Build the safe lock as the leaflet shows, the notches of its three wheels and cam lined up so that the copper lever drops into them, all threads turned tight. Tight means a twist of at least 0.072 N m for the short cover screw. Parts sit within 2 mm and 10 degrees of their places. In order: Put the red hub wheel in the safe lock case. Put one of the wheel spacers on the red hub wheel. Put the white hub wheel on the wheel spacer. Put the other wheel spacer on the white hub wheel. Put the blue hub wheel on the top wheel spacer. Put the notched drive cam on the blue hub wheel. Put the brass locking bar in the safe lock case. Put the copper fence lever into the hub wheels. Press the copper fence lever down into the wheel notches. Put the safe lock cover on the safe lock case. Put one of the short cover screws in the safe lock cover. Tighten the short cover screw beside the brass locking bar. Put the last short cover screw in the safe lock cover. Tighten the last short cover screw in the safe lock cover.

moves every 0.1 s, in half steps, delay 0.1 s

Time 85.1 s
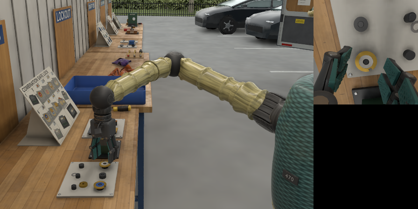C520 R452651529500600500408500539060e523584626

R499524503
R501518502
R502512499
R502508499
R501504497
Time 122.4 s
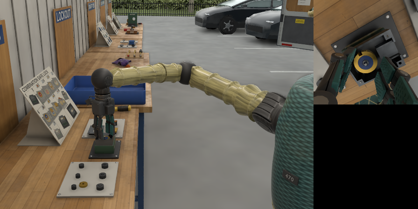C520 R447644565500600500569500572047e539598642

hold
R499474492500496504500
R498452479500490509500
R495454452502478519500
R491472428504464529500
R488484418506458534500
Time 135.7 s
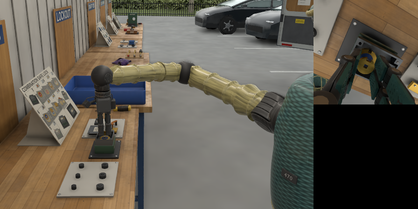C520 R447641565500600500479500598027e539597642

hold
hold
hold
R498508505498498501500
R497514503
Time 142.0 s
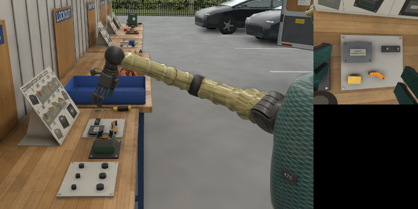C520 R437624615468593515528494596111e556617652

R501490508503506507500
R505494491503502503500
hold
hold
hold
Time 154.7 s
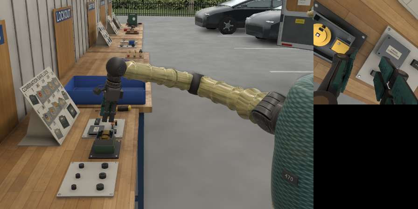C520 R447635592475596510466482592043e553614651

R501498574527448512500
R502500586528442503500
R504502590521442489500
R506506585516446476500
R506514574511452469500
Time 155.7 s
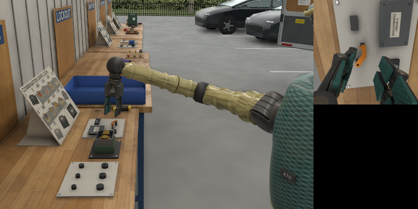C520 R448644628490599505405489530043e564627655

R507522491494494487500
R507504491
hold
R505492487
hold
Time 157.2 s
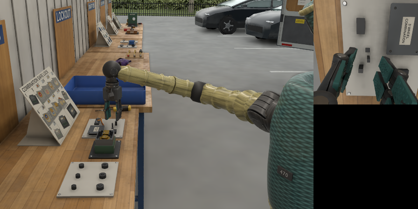C520 R449649627500600500403500524043e562624654

R460498517
R457500521500500500505
R460498519
R471498515
R483498507
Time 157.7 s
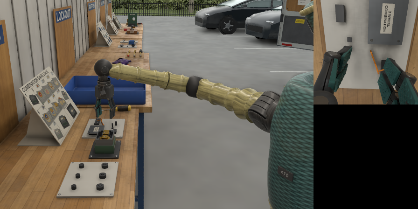C520 R438649633500600500403500523059e555617652

R494500501
hold
R502500495500500500500
hold
hold
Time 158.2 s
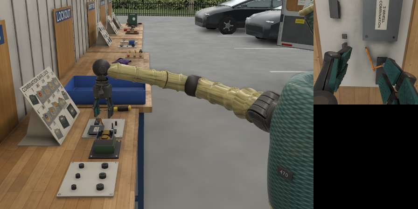C520 R436649634500600500403500524059e554615651

R501500493508492503497
R501502491518482505490
R501504491524474505500
R500504489528470505494
R500506489533468505500
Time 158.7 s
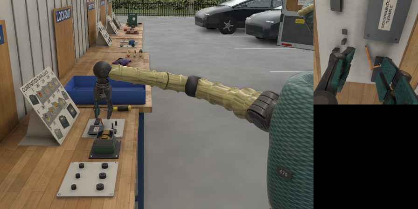C520 R436649633495599514401494509046e554616652

R500506489532470504493
R499506492531470502500
R499506492532470499494
R499508492534472498500
R497508493533474496496
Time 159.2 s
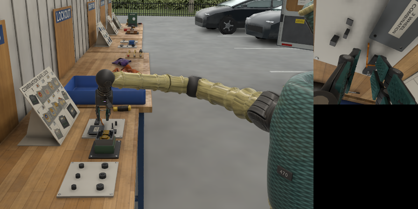C520 R435651632485590541403494478031e555616652

R498506494529476496500
R500504496523482497500
R501506497512490497500
R499504498506496498500
hold
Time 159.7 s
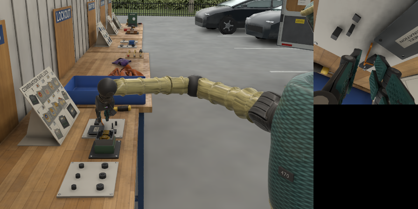C520 R435651630480581555408503462027e554615652

hold
hold
hold
hold
R500504504
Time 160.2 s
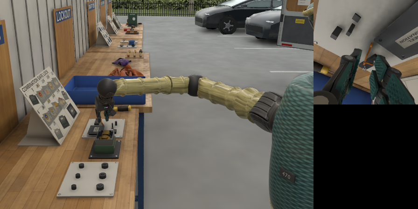C520 R435651630480580556408503462027e554615651

R498506505
hold
R500502500
hold
hold
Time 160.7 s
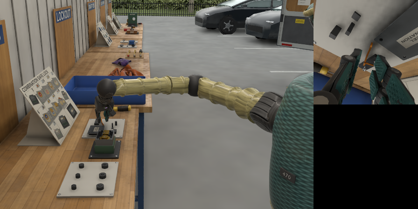C520 R435652631480580556408503462027e554616651

R502510499501500502492
R501518502501500502488
R502520504
R501516502
R500510500
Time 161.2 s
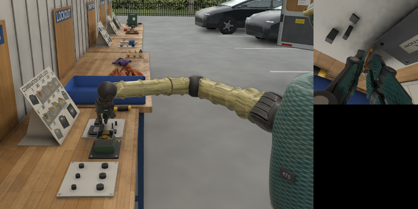C520 R435656632479580556408503462015e555616652

R500506500
R502504499
hold
hold
R501500497500500500486
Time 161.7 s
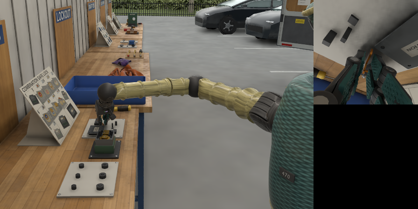C520 R434657633479580556408503462015e555617652

hold
hold
hold
hold
hold
hold
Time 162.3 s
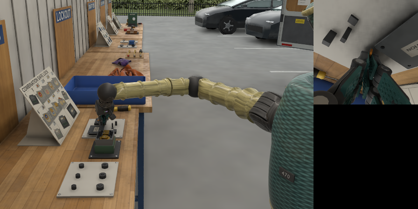C520 R434657633479580556408503462003e555617652

hold
R502498495
hold
R502498495
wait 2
R502490499
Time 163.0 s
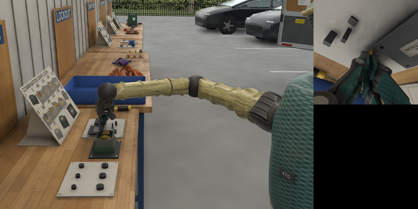C520 R434657632479580556408503462003e555616652

R502480499498502501500
R505474502490508502500
R508472508483516501500
R510482513474524500500
R513494514470530500500
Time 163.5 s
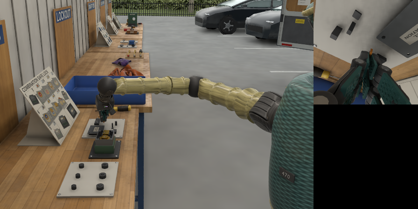C520 R435652634482584551405499468003e555617652

R514500518467532499500
R514500518468534496500
R514500518469534494500
R513498516471534493500
R515498515472536490500
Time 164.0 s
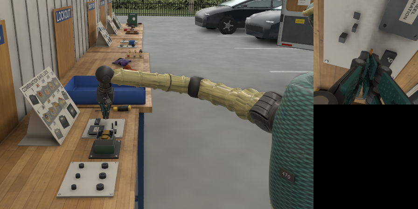C520 R439651639496596527400497499003e556618652

R514498513474536490500
R514504512475536487500
R515508509477534486500
R510512502482526488500
R507516495488516492500
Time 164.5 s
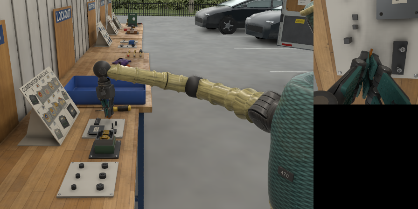C520 R442652644512599500406511532003e555617652

R505510491494508496500
R505502491
hold
R504498489
hold
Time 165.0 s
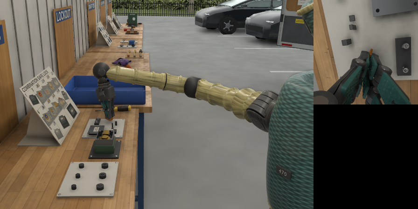C520 R442655644515599493409517538003e555617652

hold
R503498492499500498500
hold
R501504493
R501508493
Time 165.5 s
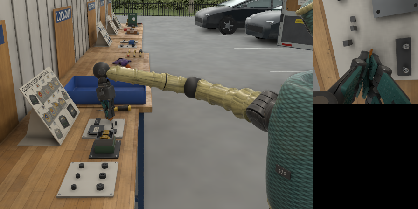C520 R442654644515599493409517539003e555617652

R501510493
R502510495
R502508495
R501506493
R501506493
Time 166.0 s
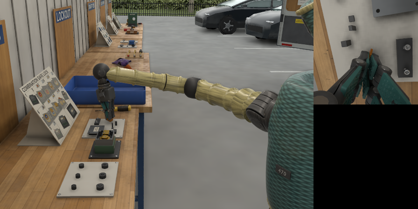C520 R442656644515599493409517539003e555617652

hold
hold
hold
R503502492499498498510
R503502492499498498508
hold
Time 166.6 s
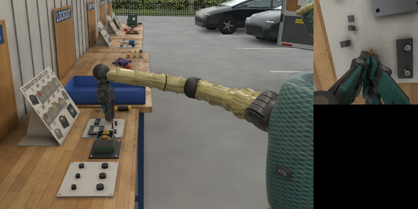C520 R442657644516599493409517538004e555617652

R502502495500500500500
R500496496500500500511
R499488494
R499478494499492503520
R499472494499478507500
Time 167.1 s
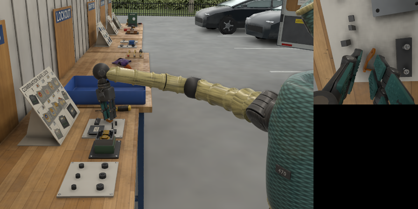C520 R442655644515599494409517538025e555617652

R499474494501466513517e501490502
R501480493503458516500
R503484492502456514511
R501486493503462512500
R499494494504474509500
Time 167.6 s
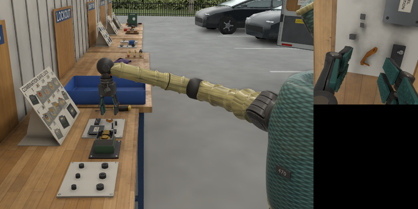C520 R442649644504600498400504508061e558619653

R500498496502486504500
hold
hold
hold
hold
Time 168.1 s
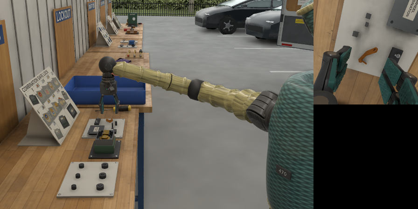C520 R442647644500600500400500496061e559621654

hold
R501502493
hold
R499502494
hold
hold
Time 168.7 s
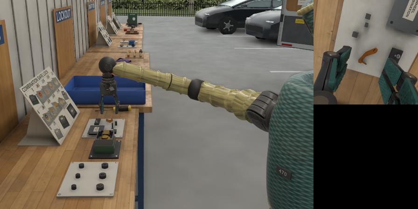C520 R442648644500600500400500496061e559620654

R502500495504488509503
R503502492507474517500
R505502491510466522500
R502502490515462524500
R503502492518458527500
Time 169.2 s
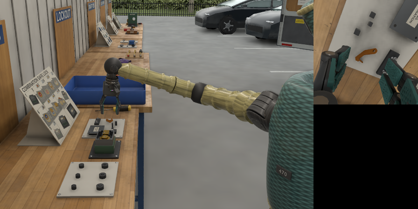C520 R443648643486599505404488477064e564626655

R503500492520458526503
R503502492522460525500
R501502493526460524500
R504504494527462523500
R504502494529464522500
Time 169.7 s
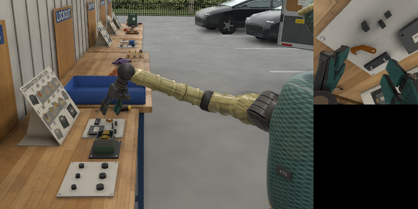C520 R443648642459590516425477438067e575637657

R502502495531464521500e552534504
R501504493534464522503
R502506495536468522500
R503510497535470520500
R501512497531474517500
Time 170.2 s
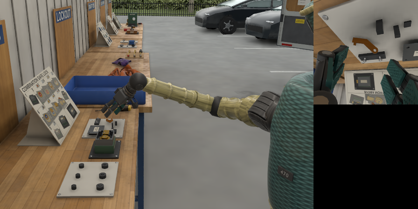C520 R444648641436572525453489412070e588646658

R500514500525482513500
R500512500514490507500
R498510501506496504500
hold
hold
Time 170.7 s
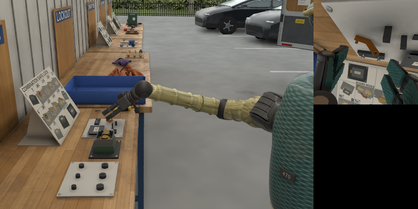C520 R444650640427562528465501406070e596650658

hold
hold
hold
R498504505
R499504507
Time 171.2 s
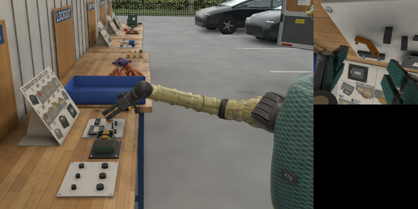C520 R444651640427562528465500406070e596650657

R500504504
hold
R500500500
hold
R501500497500500500494
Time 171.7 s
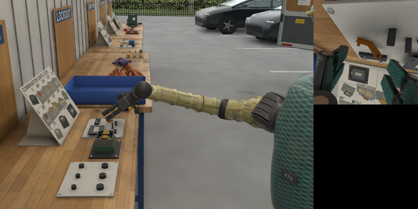C520 R444651642427562528465500406070e597651657

R499510498500502500500
R496520502500502500494
R496520502500502500500
R497516499e503494503
R497510499e501496502
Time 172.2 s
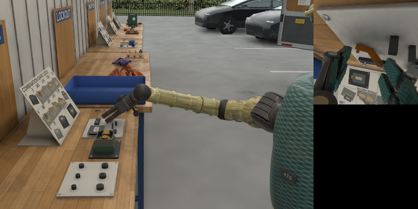C520 R443655643427563528463500407060e597651657

R499506498
hold
R500500496
hold
hold
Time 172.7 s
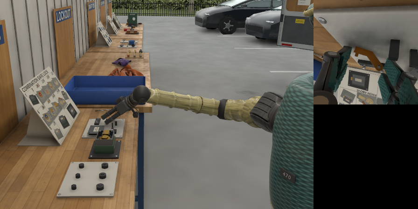C520 R442657643427562529463500407060e596650658

hold
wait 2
R503498497
R504498494
R503498497
hold
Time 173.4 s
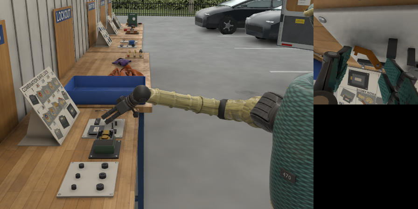C520 R442656642427562529463500407060e597650658

hold
hold
R498504501
R497506503500500500495
hold
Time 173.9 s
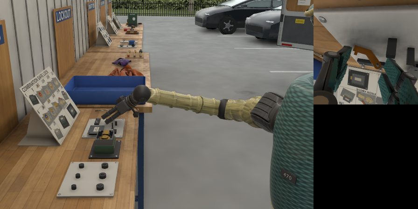C520 R442656642427562529463500407060e596650657

hold
hold
R499500498500500500491
hold
hold
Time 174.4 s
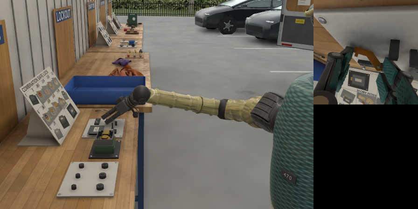C520 R442657643427563529463500407053e596650657

hold
R501498497500500500492
hold
hold
hold
R503486497
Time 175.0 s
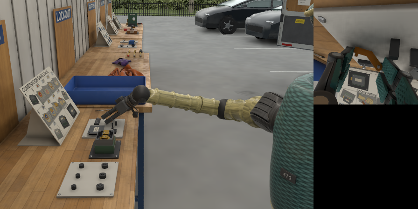C520 R442657643427563528463500407052e596650658

R503470497498502501500
R504458494488510503500
R505454491476520504500
R508460488461532506500
R511472484450542506500
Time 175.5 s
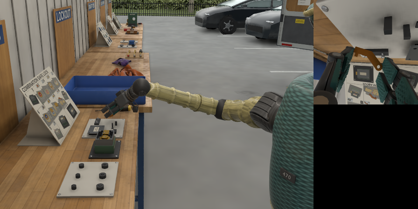C520 R443648642429565528454486412052e594650657

R511484484448546505500e476514491
R511488484448548505500e479514492
R511492484448548505500e478518490
R511496484448550505500e480520489
R512498486450552504500
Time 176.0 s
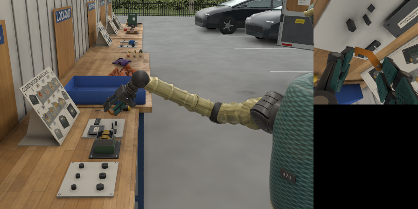C520 R446644638436574523425449458052e587654654

R512500486453552503500
R511500484453552503500
R511500484455552502500
R512502486454556500500
R512504486456556499500e480512489
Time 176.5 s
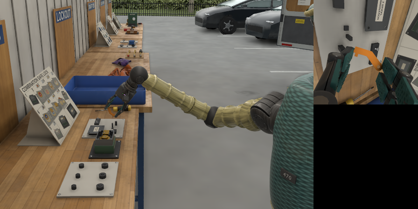C520 R449643635444581518421441517052e580659651

R511504484458558499500e486506493
R512504486460558498500e494490502
R512506486460558498500e506474513
R513506486462560497500e506470515
R513510484463560496500e508470514
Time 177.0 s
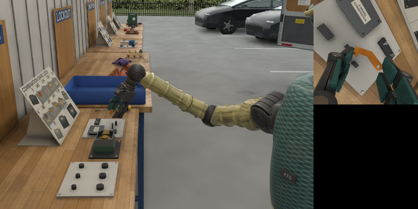C520 R452645631454588512451464580052e577657651

R513514484465560495500e506482508
R512526486470552496500e513484510
R509534490477542497500e516496506
R506532493488524498500e513508501
R503526497e513512499
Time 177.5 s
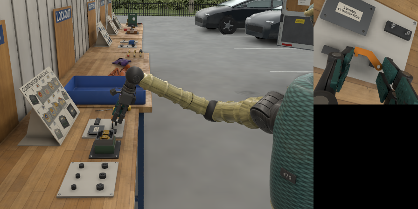C520 R454651628462592507494490599052e579651654

R501516497
R501506497
R501502497
hold
hold
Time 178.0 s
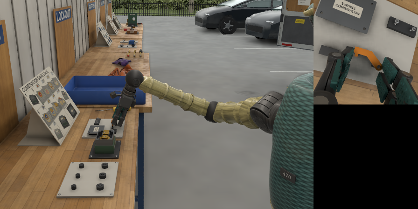C520 R454655628463592507495491599052e580653654

hold
R500504500497500499500
R499508503495500498500
R499510503495500498500
R501508502
hold
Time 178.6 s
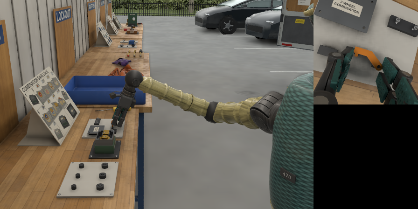C520 R454656629464593504495494600052e580653653

hold
hold
R501502497
R501504497
R499506498
R499504498
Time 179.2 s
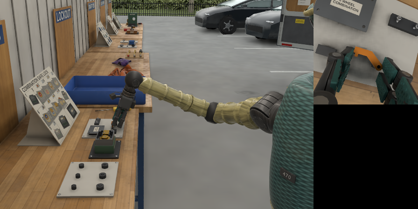C520 R454657629464593504495494600052e581654653

R502504499
hold
R501500497
hold
hold
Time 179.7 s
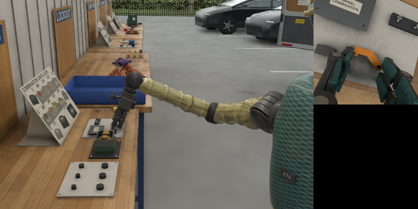C520 R454658629464593504495494600052e581654653

hold
hold
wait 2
R502502499500500500510
R502502499500500500509
hold
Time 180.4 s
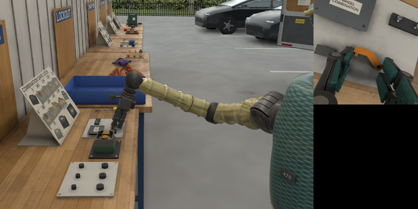C520 R454658629464593504495494600060e581654653

R501500497
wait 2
R501498497
R501488497
R501478497502498499500
R498474496506480493500
